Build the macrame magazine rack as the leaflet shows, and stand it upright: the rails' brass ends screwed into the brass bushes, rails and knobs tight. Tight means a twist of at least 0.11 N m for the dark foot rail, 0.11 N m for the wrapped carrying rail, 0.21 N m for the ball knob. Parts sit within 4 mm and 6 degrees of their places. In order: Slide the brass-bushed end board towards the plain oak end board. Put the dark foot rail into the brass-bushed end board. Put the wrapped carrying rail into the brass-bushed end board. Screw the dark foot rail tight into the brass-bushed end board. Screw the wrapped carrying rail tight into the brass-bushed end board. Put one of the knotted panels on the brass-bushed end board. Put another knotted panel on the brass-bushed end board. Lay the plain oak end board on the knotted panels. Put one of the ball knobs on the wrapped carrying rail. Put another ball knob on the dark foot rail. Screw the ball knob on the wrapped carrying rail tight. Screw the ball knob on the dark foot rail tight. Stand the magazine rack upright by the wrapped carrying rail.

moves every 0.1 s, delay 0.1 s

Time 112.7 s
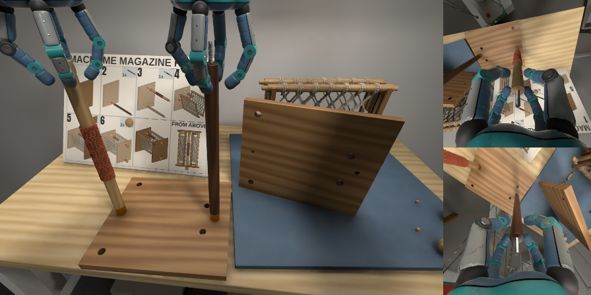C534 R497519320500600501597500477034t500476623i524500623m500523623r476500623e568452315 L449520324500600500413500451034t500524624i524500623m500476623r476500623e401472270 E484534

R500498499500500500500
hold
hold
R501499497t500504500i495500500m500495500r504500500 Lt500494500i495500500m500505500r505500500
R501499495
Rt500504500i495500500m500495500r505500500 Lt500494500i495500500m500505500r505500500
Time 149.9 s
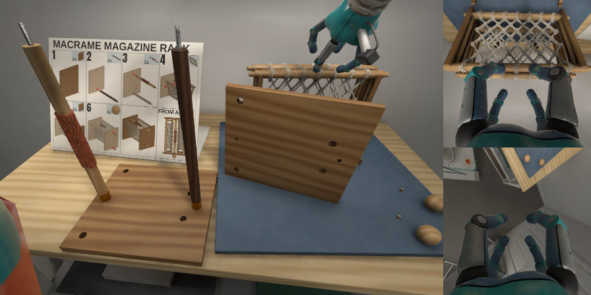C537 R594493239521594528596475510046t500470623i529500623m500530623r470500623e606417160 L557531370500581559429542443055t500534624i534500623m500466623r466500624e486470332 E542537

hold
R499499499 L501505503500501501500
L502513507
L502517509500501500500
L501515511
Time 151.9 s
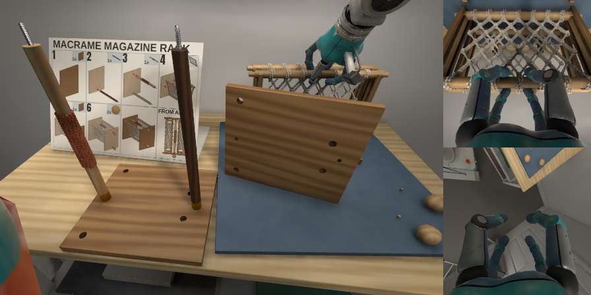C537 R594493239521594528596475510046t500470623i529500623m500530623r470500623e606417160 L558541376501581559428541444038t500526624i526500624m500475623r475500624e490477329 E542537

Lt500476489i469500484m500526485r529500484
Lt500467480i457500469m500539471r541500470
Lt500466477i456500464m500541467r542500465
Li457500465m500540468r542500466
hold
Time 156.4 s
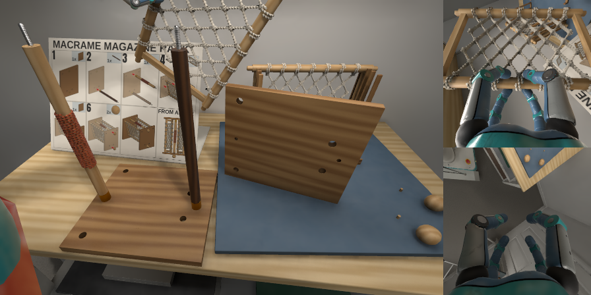C537 R594493239521594528596475510046t500470623i529500623m500530623r470500623e605417160 L471500367586536537486585450030t500522622i523500622m500479622r479500622e383437308 E542537

L450533493494504481500i457502465m501539468r541502467
L452534488493504483500i457502465m501539468r541502467
L456535482493504485500i457502465m501539468r541502467
L460536477492504487500i457502465m501539468r541502467
L468537473492504489500i457502465m501539468r541502467
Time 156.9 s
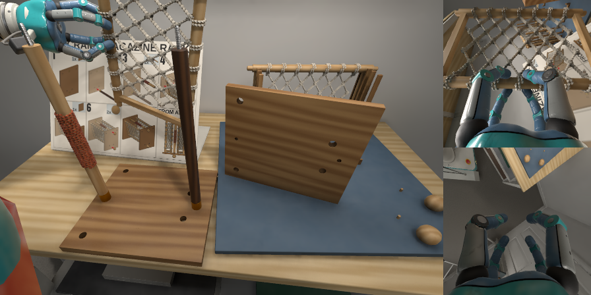C537 R594493239521594528596475510046t500470623i529500623m500530623r470500623e606417160 L444520362595511528508579440030t500522622i523500622m500479622r479500622e384448316 E542537

L480538472493503491500i457502465m501539468r541502467
L495535475495502493500i457502465m501539468r541503468
L511529481t500468478i457502465m501539468r541503468
L519523487i457502465m501539468r541503468
L517517492500500499500i457502465m501539468r541503468
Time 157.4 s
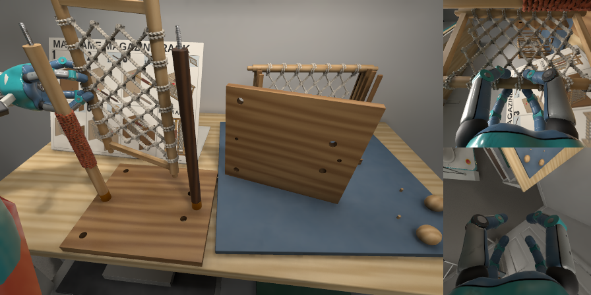C537 R594493239521594528596475510046t500470623i529500623m500530623r470500623e606417160 L437539349597501523515571431030t500522622i523500622m500479622r479500622e385467322 E542537

L510512496i457502465m501539468r541503468
Li457502465m501539468r541503468
L501500499i457503465m501539468r541503468
L500498499i457503465m501539468r541503468
Li457503465m501539468r541503468
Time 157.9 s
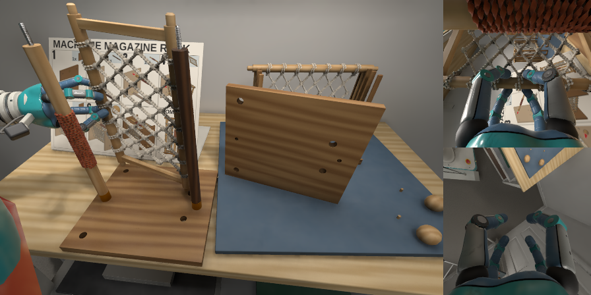C537 R594493239521594528596475510046t500470623i529500623m500530623r470500623e606417160 L442545347597500523516571431030t500522622i523500622m500479622r479500622e387472324 E542537

Li457503465m501539468r541503468
Li457503465m501539468r541503468
L500499500i457503465m501539468r541503468
L500499501i457503465m501539468r541503468
Li457503465m501539468r541503468
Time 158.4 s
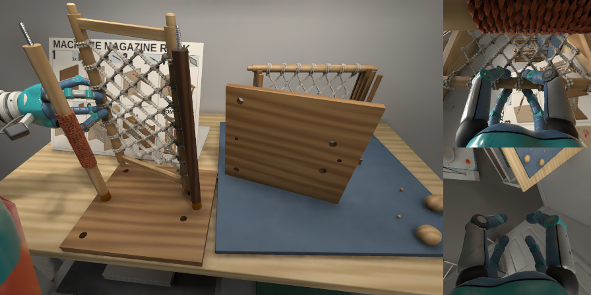C537 R594493239521594528596475510046t500470623i529500623m500530623r470500623e606417160 L442545347597500523516571431030t500522622i523500622m500479622r479500622e387472324 E542537

Li457503465m501539468r541503468
Li457503465m501539468r541503468
Li457503465m502539468r541503468
L499500498499500498500i457503465m502539468r541503468
L499501497i457503465m502539468r541503468
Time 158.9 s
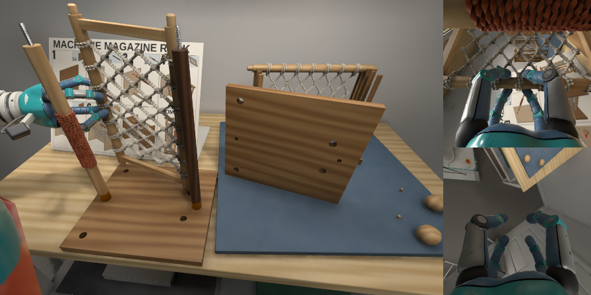C537 R594493239521594528596475510046t500470623i529500623m500530623r470500623e606417160 L442545347597500523516571431030t500522622i523500622m500479622r479500622e387473324 E542537

L500501496499499498500i457503465m502539468r541503468
L500501496i457503464m502539468r541503468
L500502497500499498500i457503464m502539468r541503468
L500503498500499498500i457503465m502539469r541503469
L500503498i457503465m502539469r541503469
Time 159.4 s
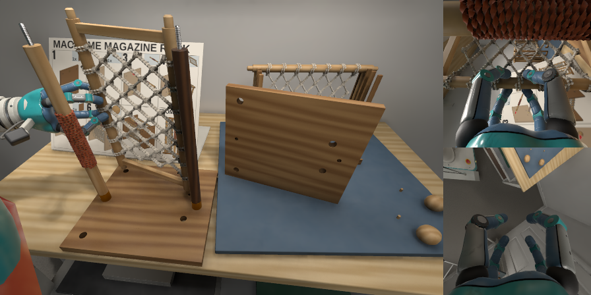C537 R594493239521594528596475510046t500470623i529500623m500530623r470500623e606417160 L441547346597498524518570431030t500522622i523500622m500479622r479500622e387475324 E542537

L500504498i457503465m502539469r541503469
L500504499i457503465m502539469r541503469
L500504499i457503465m502539469r541503469
L500504499499500499500i457503465m502539469r541503469
L500503499i457503465m502539469r541503469
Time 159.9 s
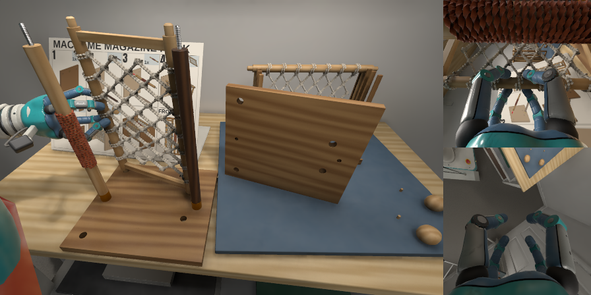C537 R594493239521594528596475510046t500470623i529500623m500530623r470500623e606417160 L442550345597498524519570431030t500522622i523500622m500479622r479500622e387478324 E542537

L500503499i457503465m502539469r541503469
L500503499i457503465m502539469r541503469
Li457503465m502539469r541503469
Li457503465m502539469r541503469
Li457503465m502539469r541503469
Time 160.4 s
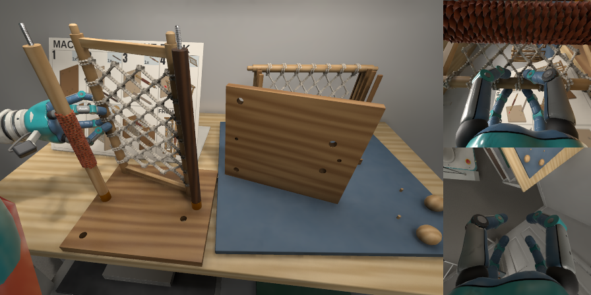C537 R594493239521594528596475510046t500470623i529500623m500530623r470500623e606417160 L442552345597497524520570431030t500522622i523500622m500479622r479500622e388480324 E542537

Li457503465m502539469r541503468
L499499500500500500500t500473484i463502474m502533477r535502477
Lt500489496i483502493m501515494r515502494
Lt500501500i500500501m500499500r500500501
Lt500502500i501500500m500499500r498500500
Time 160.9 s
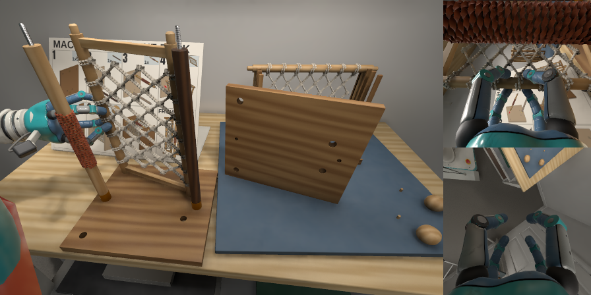C537 R594493239521594528596475510046t500470623i529500623m500530623r470500623e606417160 L442552345597497524519570431031t500523622i523500623m500478622r478500622e388480324 E542537

Lt500502499i502500499m500498499r498500499
Lt500503499i503500499m500497499r497500499
L500499499t500504500i504500499m500495500r495500500
Lt500505501i504500500m500494501r494500501
Lt500502501
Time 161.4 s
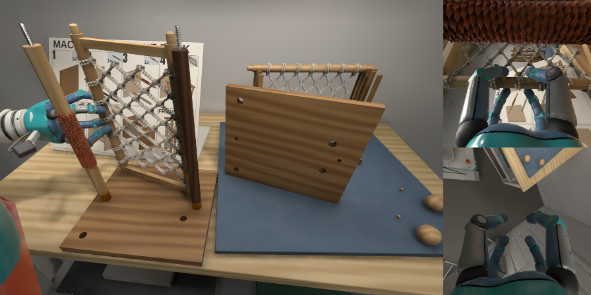C537 R594493239521594528596475510046t500470623i529500623m500530623r470500623e606417160 L441552345597497524519570431041t500528622i528500623m500474622r473500622e388480324 E542537

Lm500498501r498500501
hold
L499499500
Lr501500499
hold
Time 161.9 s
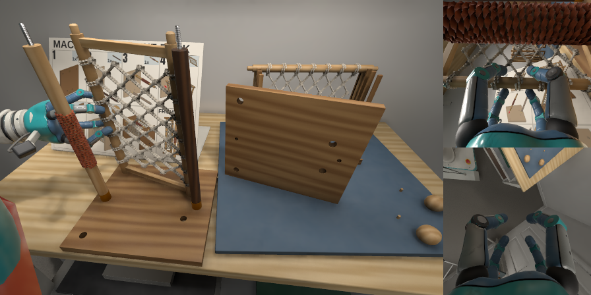C537 R594493239521594528596475510046t500470623i529500623m500530623r470500623e606417160 L441552345597497524519569431047t500530623i530500623m500470623r469500624e388480324 E542537

hold
L493491497t500504500i504500500m500496500r496500500
L485481496
L482470498500501501500r496500500
L482462502501504501500
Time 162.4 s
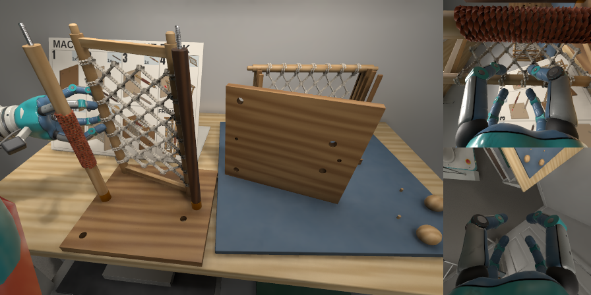C537 R594493239521594528596475510046t500470623i529500623m500530623r470500623e606417160 L438548344597497524519569431052t500533623i533500623m500467623r468500623e386477323 E542537

L477458509501509503500t500501500
L471457518501513505500
L473458527502514506500
L484460532503513507500
L508466536503507507500
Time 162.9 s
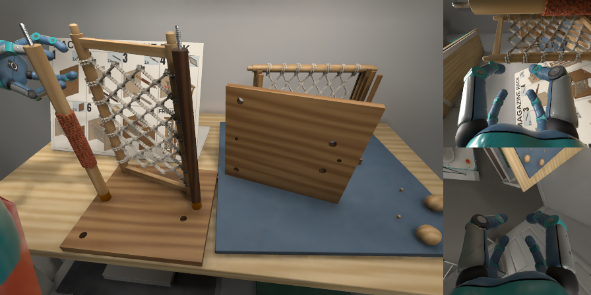C537 R594493239521594528596475510046t500470623i529500623m500530623r470500623e606417160 L425527351600504507502572430055t500534623i534500623m500466623r466500623e384458320 E542537

L529473538503500507500
L542480536502495507500
L547484533502493506500
L549486530503492505500
L549489528503492505500
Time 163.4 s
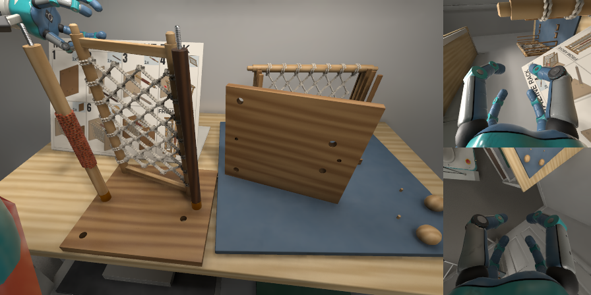C537 R594493239521594528596475510046t500470623i529500623m500530623r470500623e606417160 L441514371598517507491574434055t500534623i534500623m500466623r466500623e385450319 E542537

L551491527502491505500
L553492525503490506500
L554493522504490508500
L555495519504490510500
L556498515505490512500e517507517
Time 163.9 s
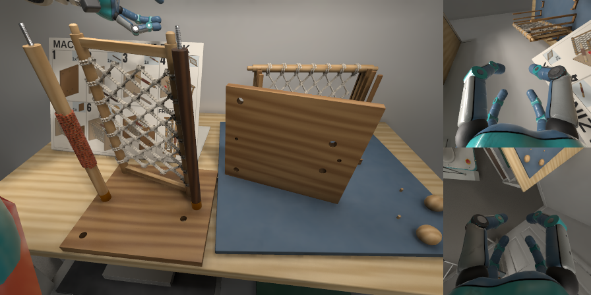C537 R594493239521594528596475510046t500470623i529500623m500530623r470500623e606417160 L469510385593527524493577437055t500534623i534500623m500466623r466500623e388452323 E542537

L557500512506490514500
L559502507507490516500
L558506502507490518500e535509525
L558508497508490521500e544511527
L558511492508490523500
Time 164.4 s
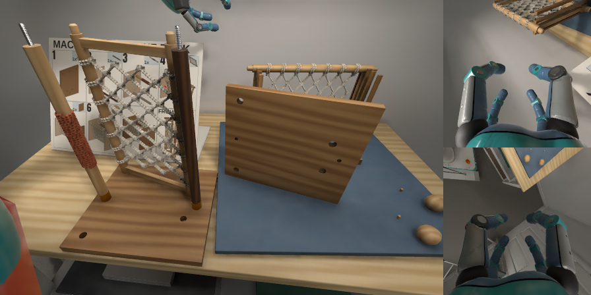C537 R594493239521594528596475510046t500470623i529500623m500530623r470500623e606417160 L501512391577546543482581445055t500534623i534500623m500466623r466500623e402457334 E542537

L556513487509491525500
L554515484510491526500
L555517480510491527500e588508513
Re500500500 L554518480509491527500e594505502
L550518483509491525500e593507490
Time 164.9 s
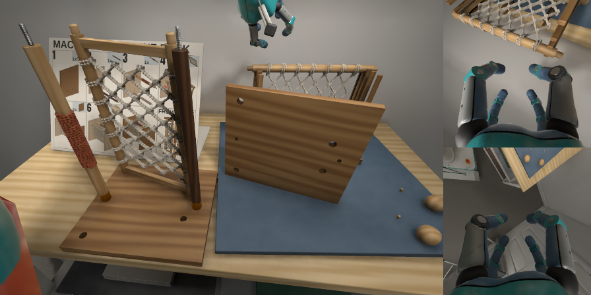C537 R594493239521594528596475510046t500470623i529500623m500530623r470500623e606417160 L531521384542565563453575454055t500534623i534500623m500466623r466500623e439464346 E542537

L545519485508492523500e585515479
L540514488507494520500e573517474
L532515492506495516500e561519471
L523513498504496511500e544516474
L514511502503498507500
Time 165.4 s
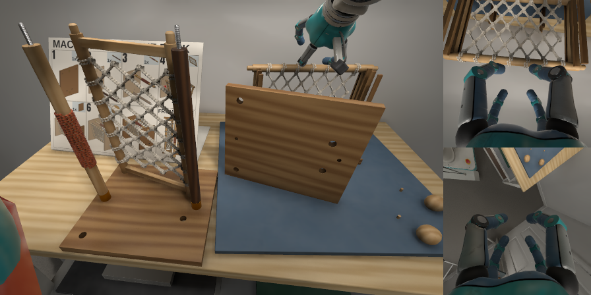C537 R594493239521594528596475510046t500470623i529500623m500530623r470500623e605417160 L554530378507565576432558456055t500534623i534500623m500466623r466500623e482470335 E542537

L505506502501499503500
hold
L499499500
hold
hold
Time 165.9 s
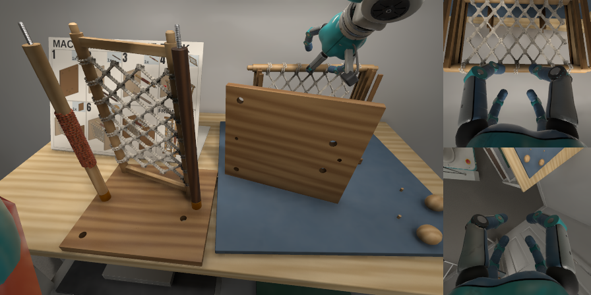C537 R594492239521594528596475510046t500470623i529500623m500530623r470500623e606417160 L558533379500563577429555456055t500534623i534500623m500466623r466500623e489473330 E542537

L501504505501501500500
L501509510
L501512513500501501500
L501512515
L500511513
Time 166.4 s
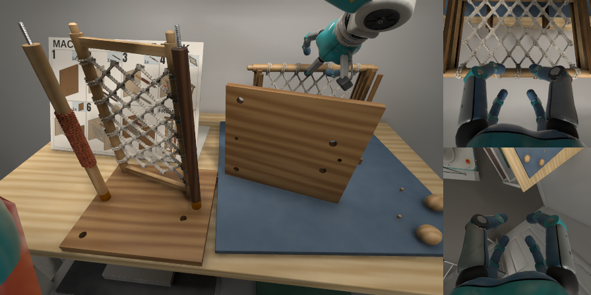C537 R594492239521594528596475510046t500470623i529500623m500530623r470500623e605417160 L558537382501563578428555457055t500534623i534500623m500466623r466500623e491477328 E542537

L500507510
L500503505
hold
hold
hold
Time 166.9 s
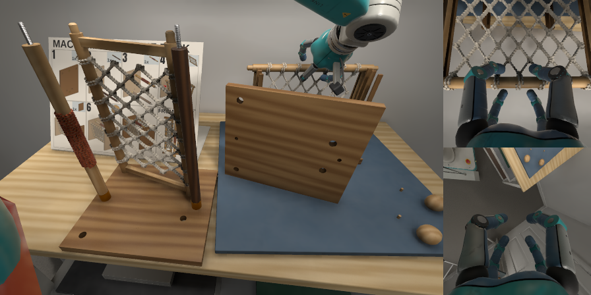C537 R594492239521594528596475510046t500470623i529500623m500530623r470500623e605417160 L559541387501563578428554457055t500534623i534500623m500466623r466500623e493481326 E542537

hold
hold
L499497499
hold
hold
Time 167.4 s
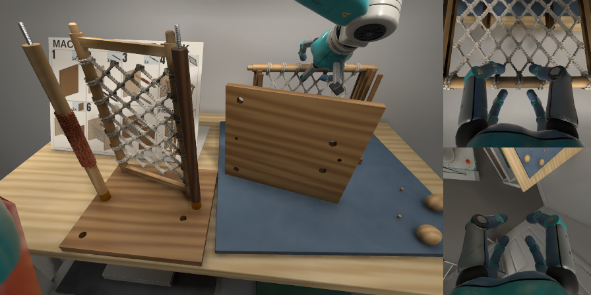C537 R594492239521594528596475510046t500470623i529500623m500530623r470500623e605417160 L559541387501563578428554457055t500534623i534500623m500466623r466500623e493481326 E542537

hold
Lt500495500i496500500m500505500r504500500
hold
Lt500495500i496500500m500505500r504500500
Lt500495500i496500500m500505500r504500500
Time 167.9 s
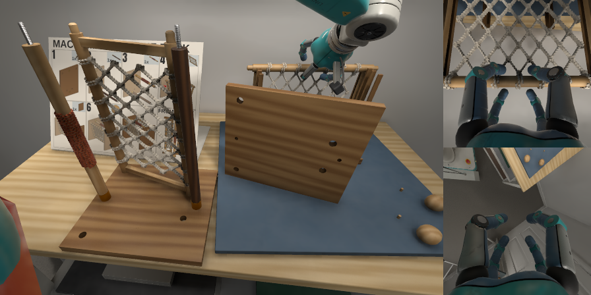C537 R594492239521594528596475510046t500470623i529500623m500530623r470500623e605417160 L559541387501563578428554457049t500531623i532500623m500469623r468500623e493480326 E542537

Lt500495500i496500500m500505500r504500500
Lt500499500i496500500m500505500r504500500
Lt500501500i496500500m500505500r504500500
Li495500500m500505500r504500500
Lm500503500r504500500
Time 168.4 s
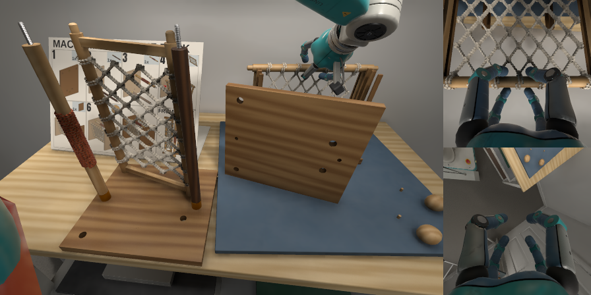C537 R594492239521594528596475510046t500470623i529500623m500530623r470500623e605417160 L559541387501563578428554457039t500528624i528500623m500475623r474500623e493480326 E542537

Li494500500m500500499r504500501
Lm500500499r499500500
Li493500499
L499499501i492500499r499500500
Li492500499
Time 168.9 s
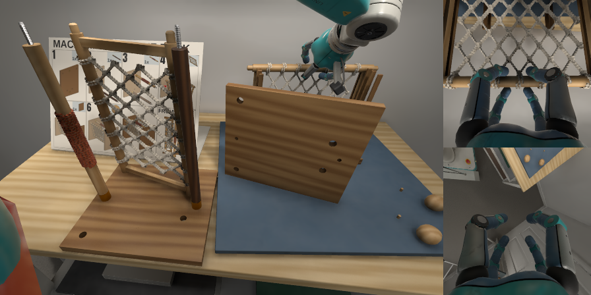C537 R594492239521594528596475510046t500470623i529500623m500530623r470500623e605417160 L559541387501563577428554457040t500528624i527500624m500475623r475500623e493480326 E542537

Li492500499r501500500
Li491500499
Li490500498m500501500
Lt500486495i477500489m500519492r520500491
Lt500474486i461500474m500535478r536500477
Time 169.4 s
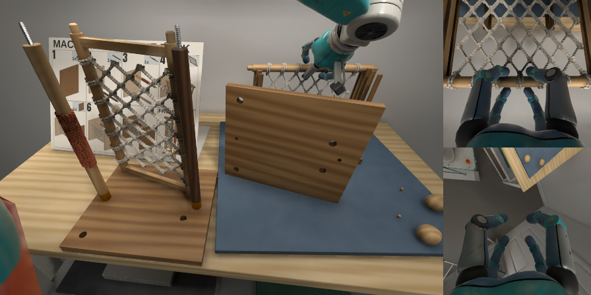C537 R594492239521594528596475510046t500470623i529500623m500530623r470500623e605417160 L559541386502563577428554457040t500528623i526500625m500475623r474500624e493480326 E542537

Lt500468479i452500459m500544464r544500464
Li455500461m500541466r541500466
Lt500472481i455500462
hold
Lt500472482i456500463
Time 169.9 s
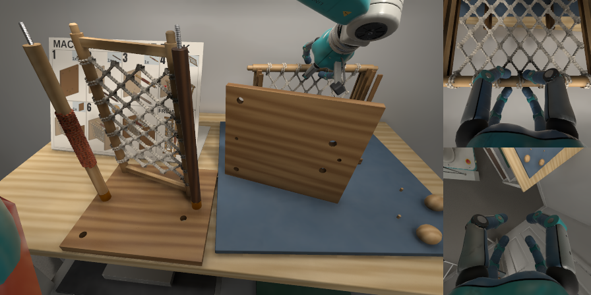C537 R594492239521594528596475510046t500470623i529500623m500530623r470500623e605417160 L559541386502563578428555458030t500522621i523500623m500478622r479500622e493480326 E542537

hold
hold
L498488503500499500500
L499475504
L499461504
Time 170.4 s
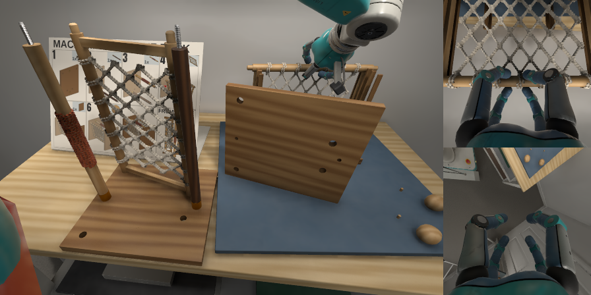C537 R594493239521594528596475510046t500470623i529500623m500530623r470500623e605417160 L559540386502563577428554457030t500522621i523500623m500479622r479500622e492479327 E542537

L500455500
L499447498501499499500
L499443497502499499500
L499440495503499500500
L499439491504499500500
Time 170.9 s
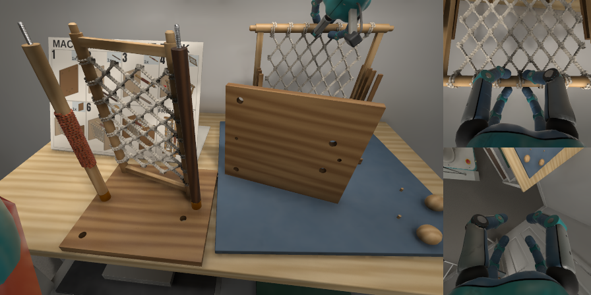C537 R594492239521594528596475510046t500470623i529500623m500530623r470500623e605417159 L559516387502562578428555458030t500522621i522500623m500479622r479500622e488464331 E542537

L498439485507499500500
L498444479510500500500
L501454473507502495500e491477501
L505465470500504488500
L507477473491506484500i456499464m500541465
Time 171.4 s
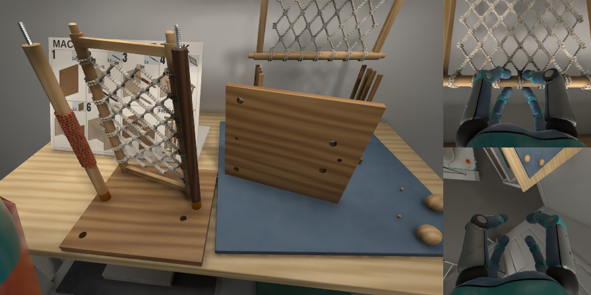C537 R594493239521594528596475510046t500470623i529500623m500530623r470500623e605417160 L559486379505553585429562466030t500522621i522500623m500479622r479500622e484447331 E542537

L508484477485508483500
L508483475482509483500
L507478469481511483500
L505472462482512483500
L502469458483513483500
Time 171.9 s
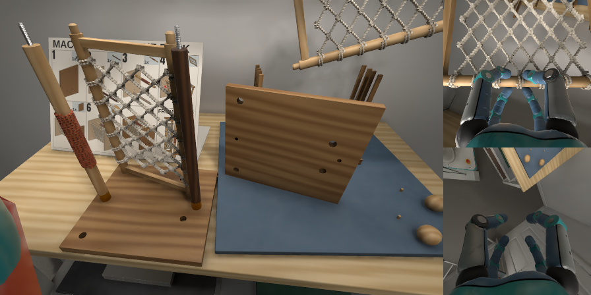C537 R594493239521594528596475510046t500470623i529500623m500530623r470500623e605417160 L564476363535567565445571457030t500522621i522500623m500479622r479500622e473443336 E542537

L500469458483513483500
L497472459482513483500i456499465r541499466
L494475462481512484500
L492477466481511484500
L491479471483509486500
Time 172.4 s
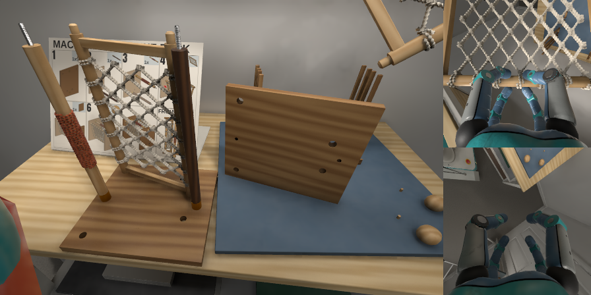C537 R594493239521594528596475510046t500470623i529500623m500530623r470500623e605417160 L565462341568567530455570444030t500522621i522500623m500479622r479500622e459442340 E542537

L491481476485507488500
L492484481487506489500
L493488486489505491500i457499465r541499466
L495492492i457499465m500541464r541499465
Li457499465r541499465
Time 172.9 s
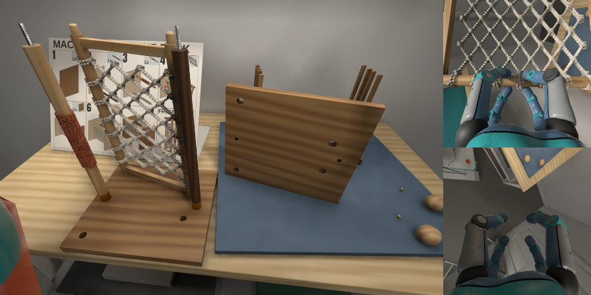C537 R594493239521594528596475510046t500470623i529500623m500530623r470500623e606417160 L561453328583555504462563432030t500522621i522500623m500479622r479500622e450447343 E542537

L499498499499500499500i457499465r541499465
Li457499465r541499465
Li457499465r541499465
Lt500473483i457499466r541499466
Li457498466r541499466
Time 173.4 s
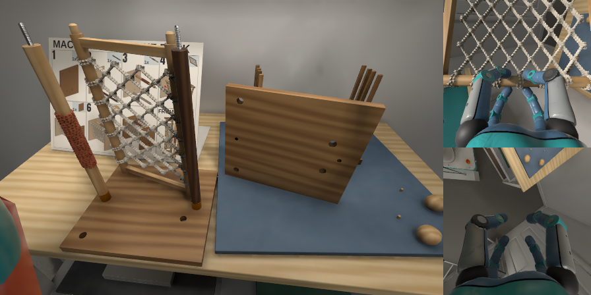C537 R594493239521594528596475510046t500470623i529500623m500530623r470500623e606417160 L560452328584554503462562431030t500522621i522500623m500479622r479500622e449447343 E542537

L500499498i457498466r541498466
Li457498466r541498466
Li457498466r541498466
Li457498466r541498466
Li457498466r541498466
Li457498466r541498466
Li457498466r541498466 B499500502
Li457498466r541498466 B498500509
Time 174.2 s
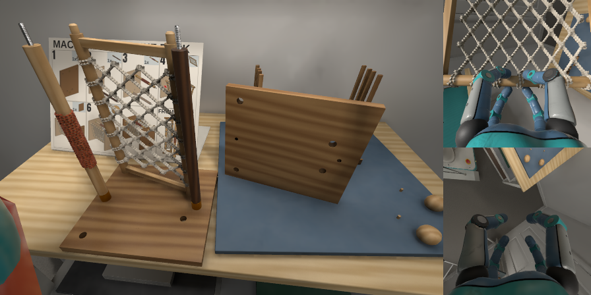C537 R594493239521594528596475510046t500470623i529500623m500530623r470500623e605417160 L561452328584554503462562431030t500522621i522500623m500479622r479500622e449447343 E542537

Li457498466m500541463r541498465 B495500520
L498498499i457498466r541498465 B492500532
Li457498466r541498465 B490501542
R498498499 L497498499i457498466r541498465 B488502551
R500499501 Li457498466r541498465 B486503560
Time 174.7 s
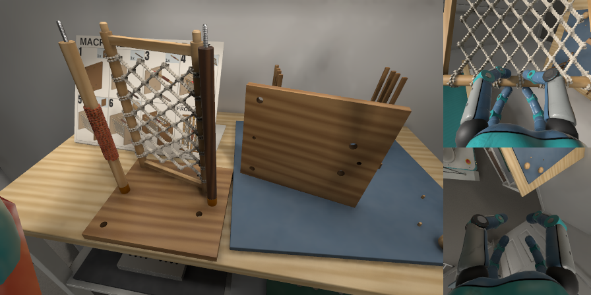C537 R594493239521594528596475510046t500470623i529500623m500530623r470500623e606417160 L560452328584554503462562431030t500522621i522500623m500479622r479500622e449448343 E542537

Li457498466r541498465 B485504572
R499499500 L498498500i457498466r541498465 B483505581
Li457498466r541498465 B481507588
R499499500 Li457498466r541498465 B480509596
L499498500499499500500i457498466r541498465 B479510603
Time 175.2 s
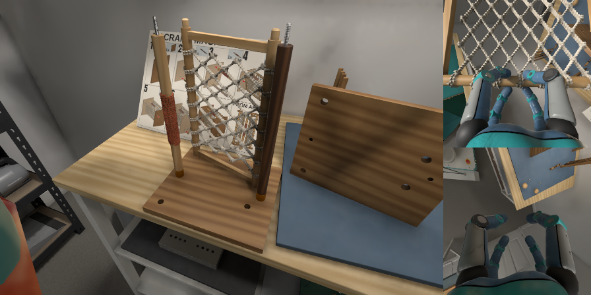C537 R594493239521594528596475510046t500470623i529500623m500530623r470500623e606417160 L560452328584554503462562431030t500522621i522500623m500479622r479500622e449448343 E542537

R500499501500499500500 Li457498466r541498465 B479512607
Li457498467r541498465 B478514607
Li457498467r541498465 B479516603
Li457498467r541498465 B479519599
Li457498467r541498465 B480521594
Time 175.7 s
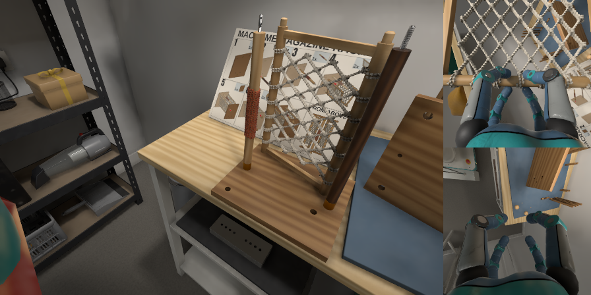C537 R594493239521594528596475511046t500470623i529500623m500530623r470500623e606417160 L560452328584554503463562431030t500522621i522500623m500479622r479500622e449448343 E542537

Li457498467r541498465 B482523587
Li457498467r541498465 B485525578
R500499499 Li457497467m500541462r541498465 B488527569
L501498499i457497467r541498465 B491528561
Li457497467r541498465 B494530548
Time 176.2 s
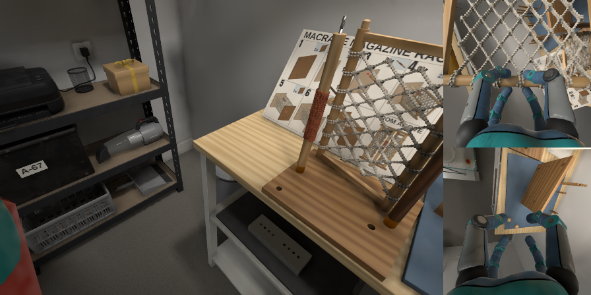C537 R594493239521594528596475511046t500470623i529500623m500530623r470500623e606417160 L560452328584554503463562431030t500522621i522500623m500479622r479500622e449448344 E542537

R500499499500501500500 Li457497467r541498465 B498531533
L501499499i457497467r541498465
L501499499500501499500i457497467r541498465
Li457497467r541498465
Li457497467r541498464
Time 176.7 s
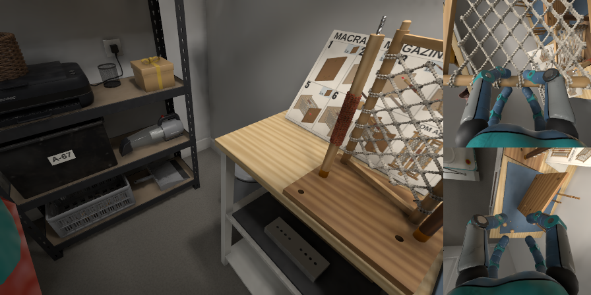C537 R594493239521594528596475510046t500470623i529500623m500530623r470500623e605417160 L560453328584554503462562431030t500522621i522500623m500479622r479500622e449448343 E542537

Li457497467r541498464
R499498499 Li457497467r541498464
Li457497467r541497464
Li457497467r541497464
Li457497467r541497464
